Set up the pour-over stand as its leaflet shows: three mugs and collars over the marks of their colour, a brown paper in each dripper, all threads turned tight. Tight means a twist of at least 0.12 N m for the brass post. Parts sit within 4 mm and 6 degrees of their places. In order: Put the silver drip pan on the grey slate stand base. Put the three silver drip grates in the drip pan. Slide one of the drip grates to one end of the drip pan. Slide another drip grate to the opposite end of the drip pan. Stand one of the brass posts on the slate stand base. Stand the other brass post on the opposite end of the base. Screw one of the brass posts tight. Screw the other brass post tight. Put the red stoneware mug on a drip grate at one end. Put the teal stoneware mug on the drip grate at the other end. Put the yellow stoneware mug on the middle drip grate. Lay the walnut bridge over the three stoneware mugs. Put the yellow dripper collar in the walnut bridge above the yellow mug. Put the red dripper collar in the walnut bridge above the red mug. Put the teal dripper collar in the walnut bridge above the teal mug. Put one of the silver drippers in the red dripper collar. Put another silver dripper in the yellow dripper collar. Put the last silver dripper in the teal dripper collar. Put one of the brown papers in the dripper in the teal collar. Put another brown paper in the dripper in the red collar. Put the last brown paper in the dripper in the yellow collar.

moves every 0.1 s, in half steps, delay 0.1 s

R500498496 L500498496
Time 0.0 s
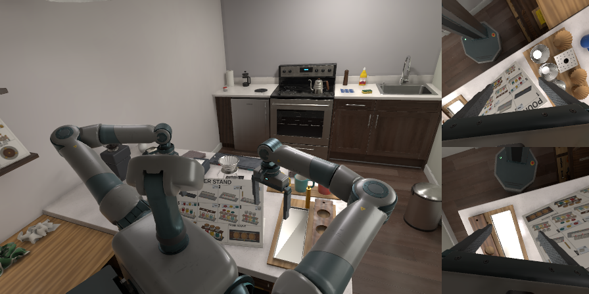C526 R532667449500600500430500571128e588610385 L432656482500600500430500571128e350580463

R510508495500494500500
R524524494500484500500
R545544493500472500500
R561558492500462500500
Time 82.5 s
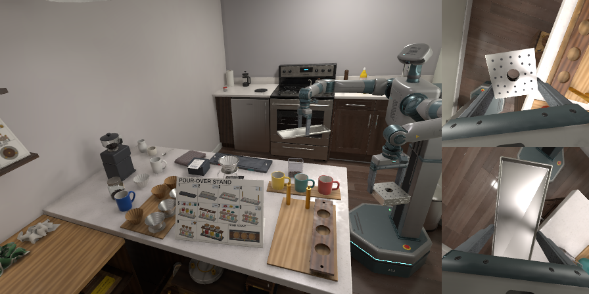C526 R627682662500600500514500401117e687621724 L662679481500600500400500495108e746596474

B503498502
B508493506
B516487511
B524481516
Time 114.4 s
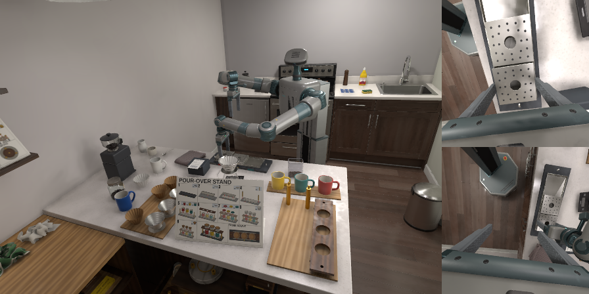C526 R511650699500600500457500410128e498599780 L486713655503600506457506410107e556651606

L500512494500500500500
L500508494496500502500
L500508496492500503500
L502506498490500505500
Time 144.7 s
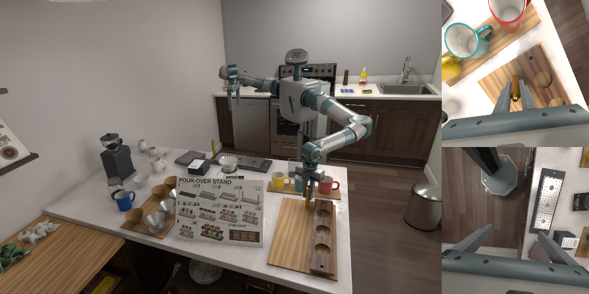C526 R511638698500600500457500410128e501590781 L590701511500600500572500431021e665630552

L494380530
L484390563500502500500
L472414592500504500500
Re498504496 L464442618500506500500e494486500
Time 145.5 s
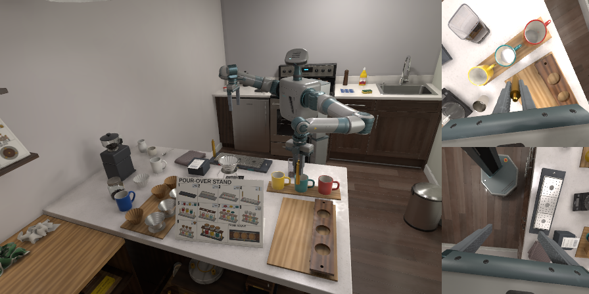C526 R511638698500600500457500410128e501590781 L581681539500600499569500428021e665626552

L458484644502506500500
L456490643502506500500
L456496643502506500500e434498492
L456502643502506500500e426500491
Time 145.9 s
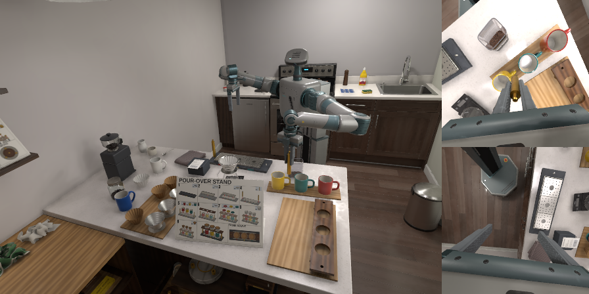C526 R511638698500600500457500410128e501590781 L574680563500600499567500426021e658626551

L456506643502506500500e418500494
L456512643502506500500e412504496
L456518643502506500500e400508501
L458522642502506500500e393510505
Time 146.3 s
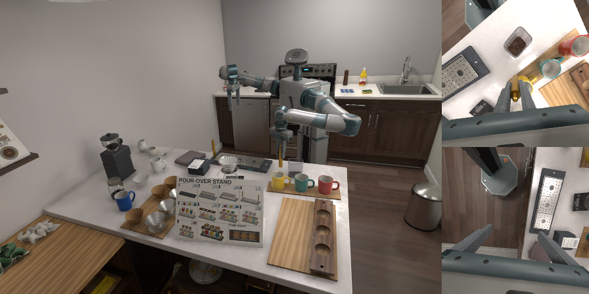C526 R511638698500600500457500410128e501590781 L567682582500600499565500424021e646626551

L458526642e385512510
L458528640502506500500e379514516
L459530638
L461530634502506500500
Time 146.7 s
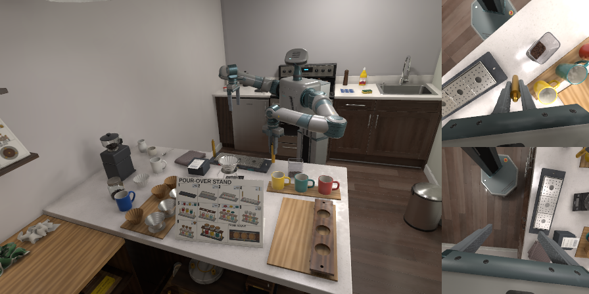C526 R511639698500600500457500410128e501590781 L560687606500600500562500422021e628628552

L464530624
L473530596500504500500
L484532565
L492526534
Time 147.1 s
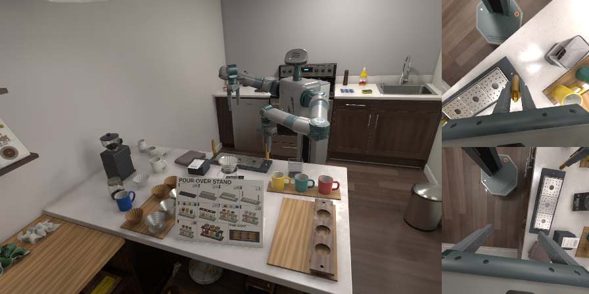C526 R511638699500600500457500410128e501590781 L555692621500600500561499421021e611632557

L499520516
hold
hold
hold
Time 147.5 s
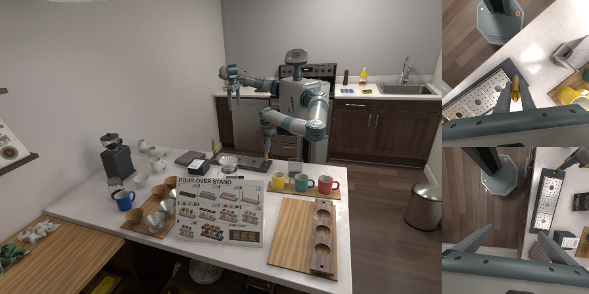C526 R511638698500600500457500410128e501590781 L555695622500600500561500421021e610633558

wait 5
L502498500
hold
hold
hold
L502514502
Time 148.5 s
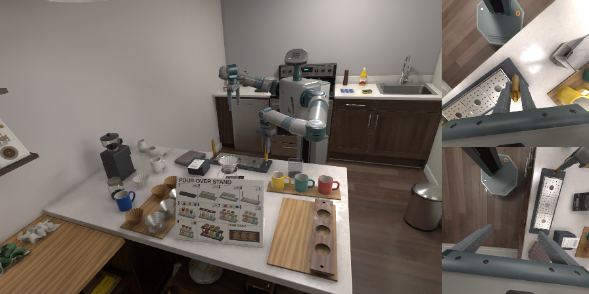C526 R511638698500600500457500410128e501590781 L555695621500600500561500421021e610633557

L502528502
L502538502
L502536502
L502528502
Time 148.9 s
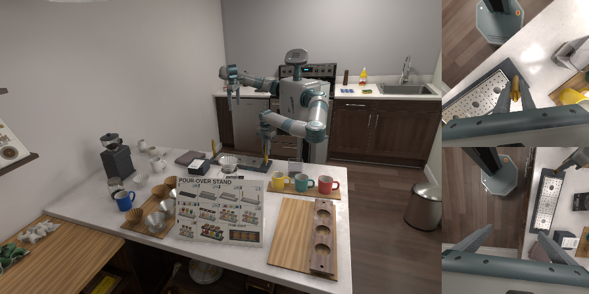C526 R511638698500600500457500410128e501590781 L555700621500600500561500421021e610636558

L502518502
L502508502
hold
hold
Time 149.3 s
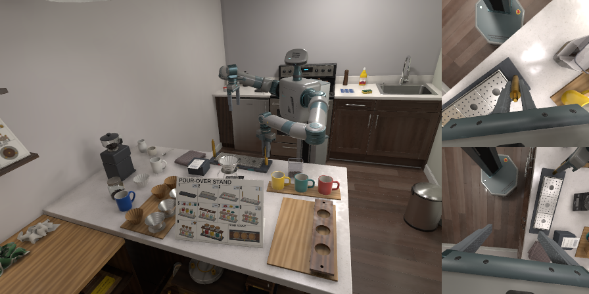C526 R511638699500600500457500410128e501590781 L555702621500600500561500421021e611638558

R485514489500500500492
R464534473500500500479
R439556454
R424570443500500500487
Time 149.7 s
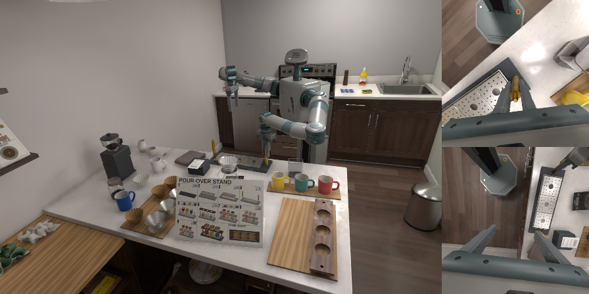C526 R506642695500600500457500410107e499593778 L555702621500600500561500421021e611638558

R414578436e482548441
R410582432498500502487
R408584432
R408586432498500502487
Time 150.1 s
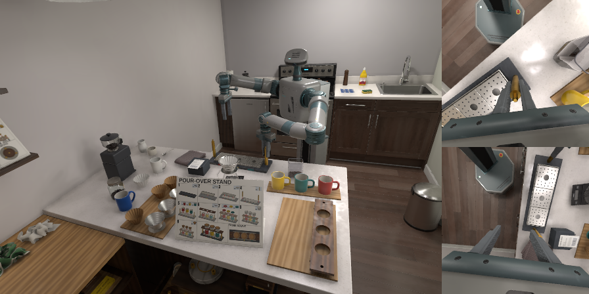C526 R492655685501600500457501410081e497601769 L555702621500600500561500421021e611638558

R408584432
R409584430500500502489
R410582432
R414578436500500504495
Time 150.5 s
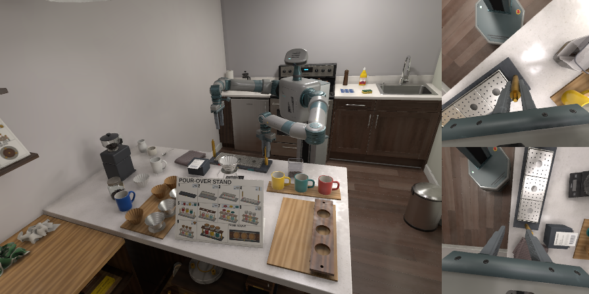C526 R478669673502600500457501410057e496609756 L555702621500600500561500421021e611638558

R429564447
R446548462
R466530476
R481516487
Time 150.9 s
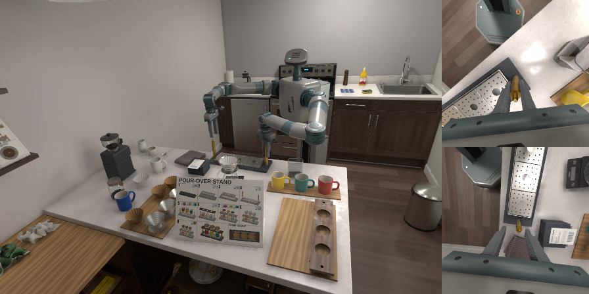C526 R467678666501600501457501410052e497615746 L555702621500600500561500421021e611638558

R490506493
R494504496498500502497
R498502498498500502497
hold
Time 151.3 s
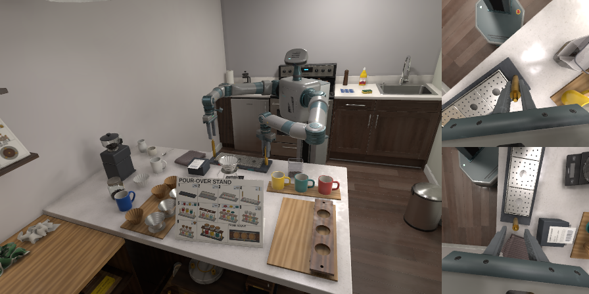C526 R466679665500600500457500410049e497615745 L555702621500600500561500421021e611638558

R502498502
R502498504500500500500
hold
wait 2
R502530502
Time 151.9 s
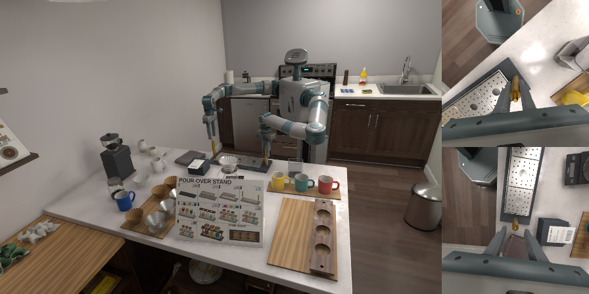C526 R466679665500600500457500410049e497615745 L555702621500600500561500421021e611638558

R502564504
R502598504
R502610504
R502596502
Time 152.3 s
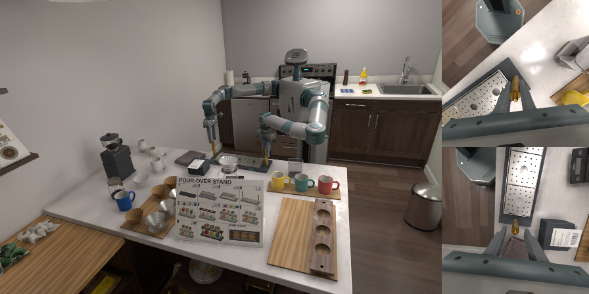C526 R466694665500600500456500410049e496622745 L555702621500600500561500421021e611638558

R502570502
R502542502
R504524502
hold
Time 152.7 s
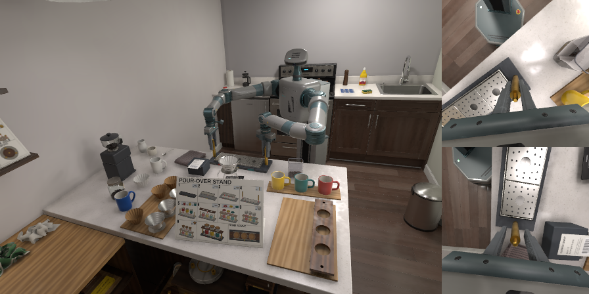C526 R466702665500600500457500410049e496628745 L555702621500600500561500421021e611638558

hold
hold
R502498504500500500460
R502498504500500500460
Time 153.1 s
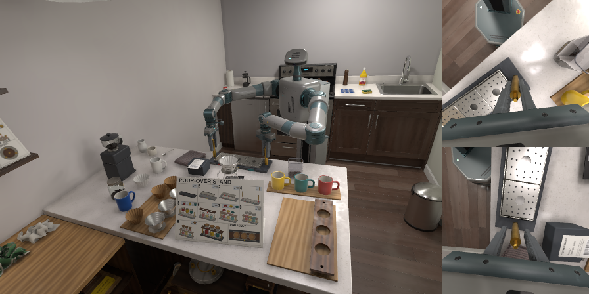C526 R466702665500600500457500410037e496628745 L555702621500600500561500421021e611638558

R502498502500500500463
hold
R502498502500508500500 L502500502500508500500
R502498502500544500500 L502500502500546500500
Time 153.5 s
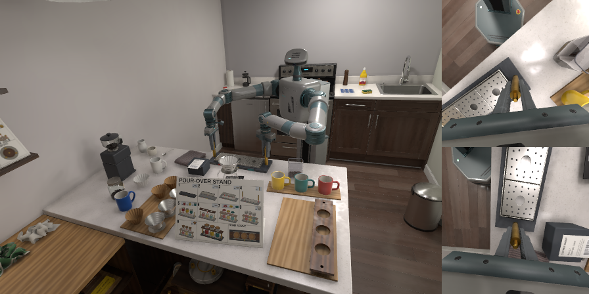C526 R466702665500600500455500411021e496628745 L555702621500600500559500419021e611638558

R502498502500586500500 L502500502500590500500e498496500
R502498502500618500500 L502500502500626500500
R502498502500634500500 L502500502500644500500
R502498502500640500500e498496494 L502500502500650500500e498494500
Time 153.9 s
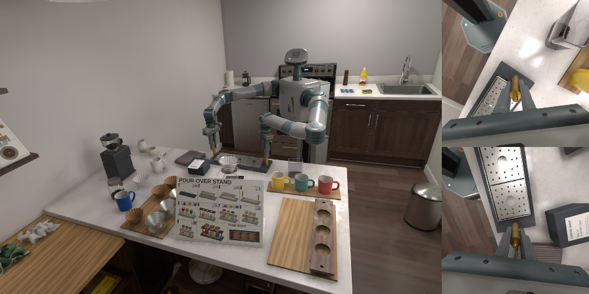C526 R466702665500600500417500445021e496628745 L555702622500600500509500400021e611637558

R502498502500642500500 L502500500500652500500
R502498502500642500500 L502500500500652500500
R502498502500644500500 L502500500500652500500e500492498
R502498502500644500500 L502500500500652500500
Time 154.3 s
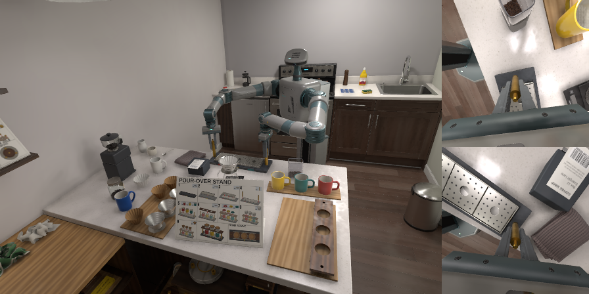C526 R466702665500600500402500519021e496627745 L555702622500600500433500425021e610636558

R502498502500644500500 L502500500500652500500
R500498502500642500500 L502500500500652500500
R500498502500642500500 L502500500500652500500e498490500
R500498502500642500500 L502500500500652500500
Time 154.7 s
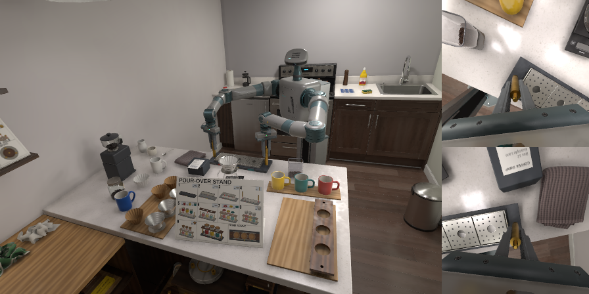C526 R466702665500600500451500587021e496627744 L555702622500600500400500508021e610635558

R500498502500644500500 L502500500500652500500
R500498502500644500500 L502500500500652500500
R500498504500644500500 L500500500500652500500
R500498504500642500500 L500500500500652500500
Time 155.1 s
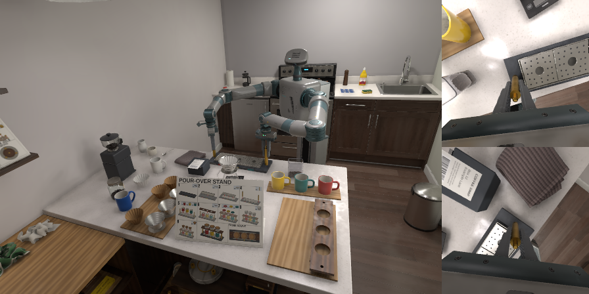C526 R466702665500600500527500596021e496627744 L555702622500600500438500579021e610633557

R500498504500642500500 L500500500500652500500e498490500
R500498504500642500500 L500500500500652500500
R500498504500644500500e500494494 L500500500500652500500
R500498504500644500500 L500500500500652500500
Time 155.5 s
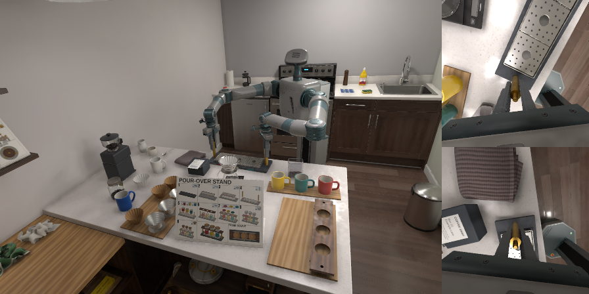C526 R466702665500600500581500558021e496627745 L555702622500600500505500600021e610632557

R500498504500636500500 L500500500500644500500
R500498504500600500500 L500500500500606500500
L500500502500562500500
R502498504500524500500
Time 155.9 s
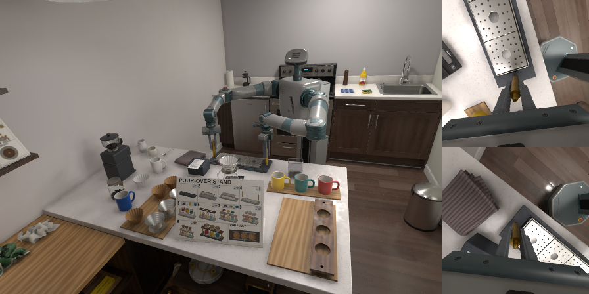C526 R466702665500600500600500502021e496626744 L555703621500600500564500577021e611631557

hold
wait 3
L502496502
hold
hold
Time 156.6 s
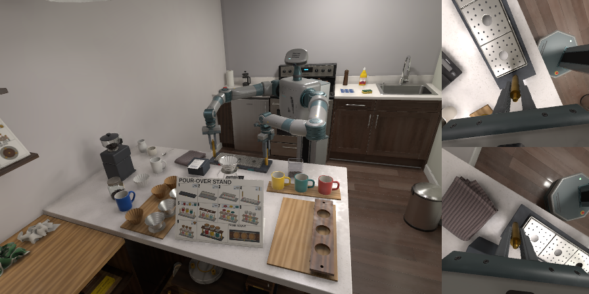C526 R466702665500600500600500498021e496626745 L555703621500600500567500575021e611631557

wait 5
R502498504500500500512 L502498502500500500512
hold
hold
L500498504
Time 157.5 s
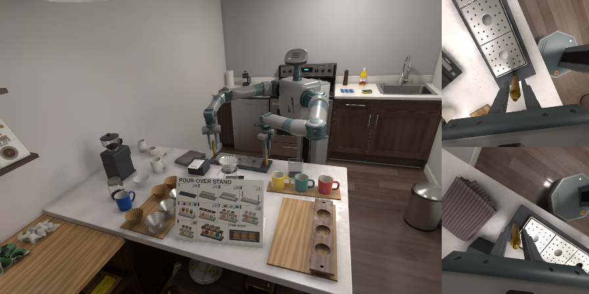C526 R466702665500600500600500498033e496626745 L556702621500600500567500575033e611631557

R502498502500488500500 L500498504500490500500
R502498502500448500500 L500500504500450500500
R502498502500404500500 L500500502500404500500
R502498502500370500500 L500500502500370500500
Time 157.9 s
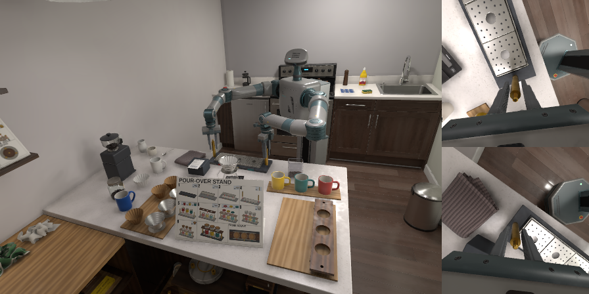C526 R466702665500600500598500519033e496626745 L555703621500600500550500586033e611632557

R502498502500356502500 L500498502500356500500
R502498504500350502500 L502498502500350498500e496502502
R502498504500348500500 L502498502500348498500
R502498504500348500500 L502498502498348500500
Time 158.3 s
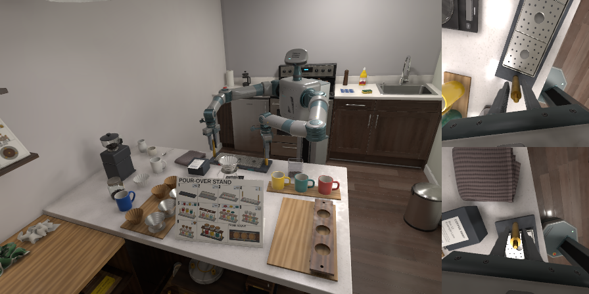C526 R466702665500600500546500589033e496626745 L555703621500600501463499593033e611633557

R502498502500348500500 L502498504498348500500
R502498502500348500500 L502498504498348500500
R502498502500348500500 L502498504500348500500
R502498502500348500500 L502498502500348500500e498506502
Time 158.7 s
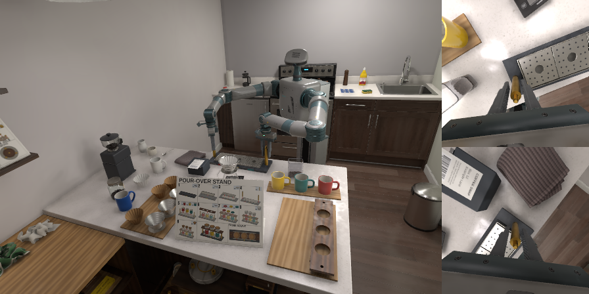C526 R466702665500600500476500597033e496627745 L555703621500600500411500545033e611634557

R502498502500348500500 L502498502500348500500
R502498504500348500500 L500498502500348500500
R502498504500348500500 L500498502500348500500
R500498504500348500500 L500498502500348500500
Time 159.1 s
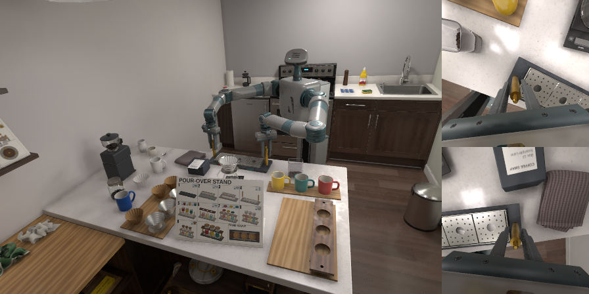C526 R466702665500600500408500539033e496627745 L555703621500600500410500456033e611635557

R500498502500348500500 L502498502500348498500e498508502
R500498502500348500500 L502498502500348498500
R502498502500348500500 L502498504500348500500
R502498502500348500500 L502498504500348500500e498508502
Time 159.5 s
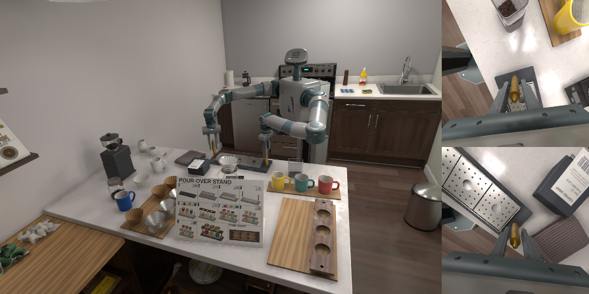C526 R466702665500600500405500468033e496628745 L555703621500600500462500407033e611637557

R502498504500348500500 L502498504498348500500
R502498504500348500500 L502498502500348500500
R502498504500348500500 L502498502500348500500e498508502
R502498502500348500500 L502498502500348500500
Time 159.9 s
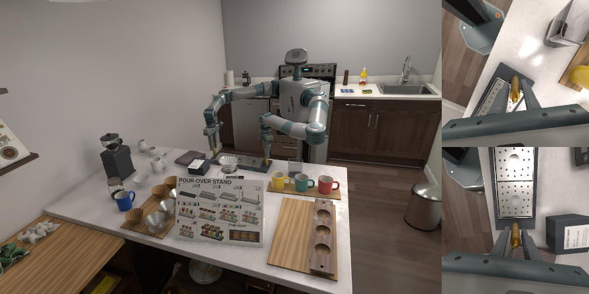C526 R466702665500600500460500408033e496628745 L555703621500600500543500410033e611638558

R502498502500348500500 L502498502500348500500
R502498502500348500500 L502498502500348500500e498508502
R502498504500348500500 L500498504500348500500
R502498504500348500500 L500498504500348500500
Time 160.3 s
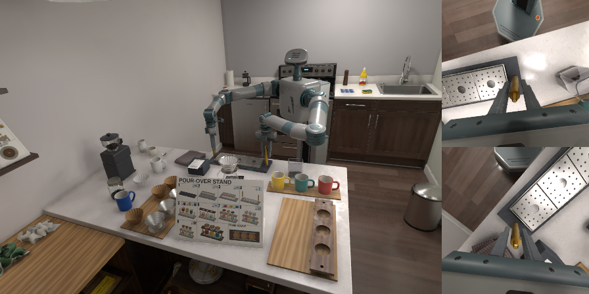C526 R466702665500600500549500413033e496628745 L555703621500600500598500480033e611639558

R502498504500358500500 L500498504500358500500e496504502
R502498502500398502500 L502498502500398500500
L502498502
L502498502500478500500
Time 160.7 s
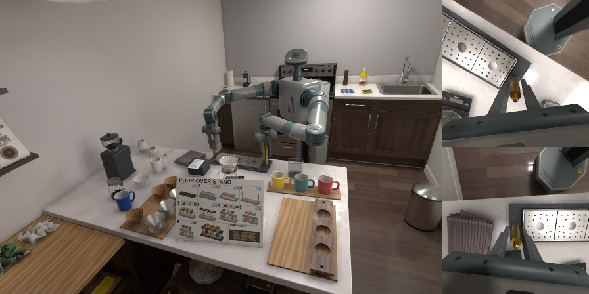C526 R466702665500600500586500449033e496629745 L555703621500600500595500532033e611640558

R502498504500494500467 L502498502500494500467
R502498504
hold
hold
R502498504500510500500 L500498502500510500500
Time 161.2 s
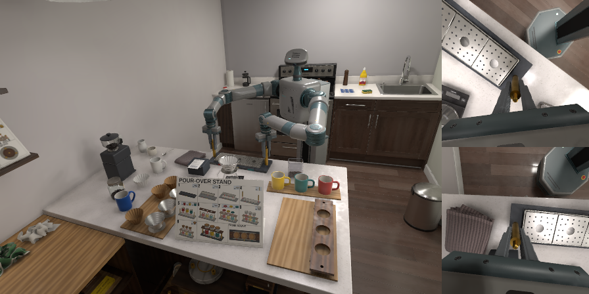C526 R466702665500600499588500452021e496629745 L555703621500600500594500535021e611639558

R502498504500550500500 L500498502500550500500
R502498504500594500500 L500498502500594500500
R502498504500630500500 L500498502500630500500
R502498504500644498500 L502498502500644500500
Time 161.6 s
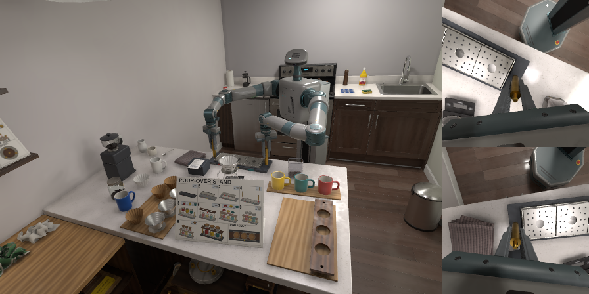C526 R466702665499600500563500422021e496629745 L555703621500600500600500497021e611639558

R502498504500650498500e501496492 L502498502500650500500e498492500
R502498504500652498500 L502498502500652500500
R502498504500652500500 L502498502500652500500
R502498504500652500500 L502498502500652500500
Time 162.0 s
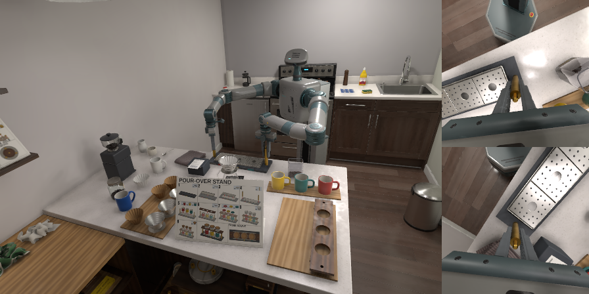C526 R466702665499600500486500401021e496628745 L555703621500600500566500425021e611638558

R502498504498652500500 L504498502500652500500e498490500
R502498504498652500500 L504498502500652500500
R502498504498652500500 L504498502500652500500
R502498504498652500500 L504498500500652500500
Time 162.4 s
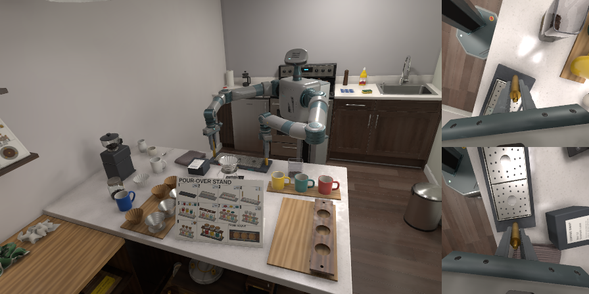C526 R466702665500600500412500452021e496628745 L555703622500600500479500402021e610637558

R502498502498652500500 L504498500500652500500
R502498502498654500500 L504498500500652500500e500494500
R502498504498654500500 L504498500500652500500
R500498504498652500500 L502498500500652500500
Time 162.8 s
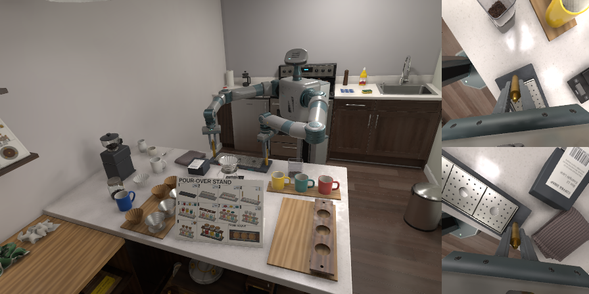C526 R466702665500600500403500522021e496627744 L555703622500600500420500441021e610636558

R500498504498652500500 L502498498500652500500
R500498504498652502500 L502498498500652500500e500488498
R502498502500652502500 L502498498500652500500
R502498502500652502500e502498498 L502498498500652500500
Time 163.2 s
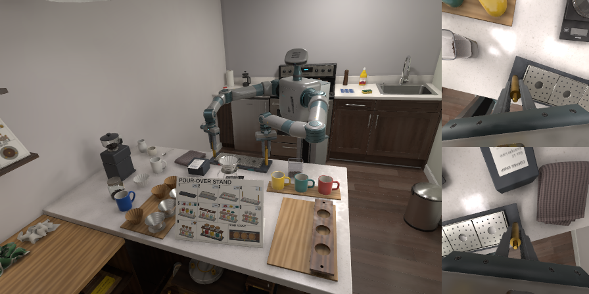C526 R466702665500600500459500591021e496628744 L555703622500600500404500529021e610634557

R502498502500652502500 L502498498500652500500
R502498502500652502500 L500498498500652500500
R502498504500652500500 L500498498500652500500
R500498504500652500500 L500498500500652500500
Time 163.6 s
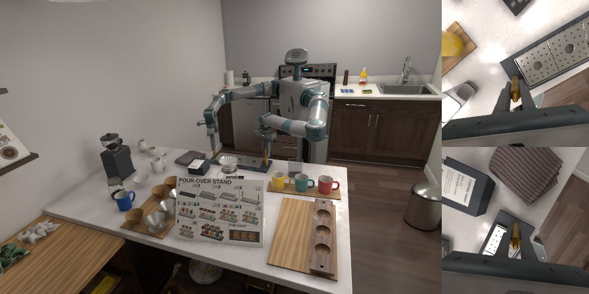C526 R466702665500600500530500595021e496627745 L555703622500600500448500585021e610633557

R502498504500652500500 L500498500500652500500
R502498504500654500500 L500498500500652500500
R502498504500654500500 L500498500500652500500e498492500
R502498504500642500500 L500498500500642500500
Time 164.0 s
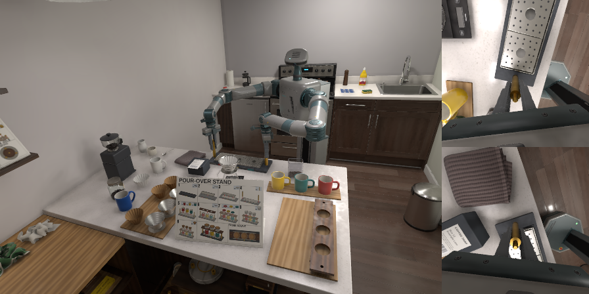C526 R466703665500600499595500532021e496627745 L555703621500600500537500593021e610633557

R502498504500602500500 L500498502500602500500
L500498502500558500500
hold
hold
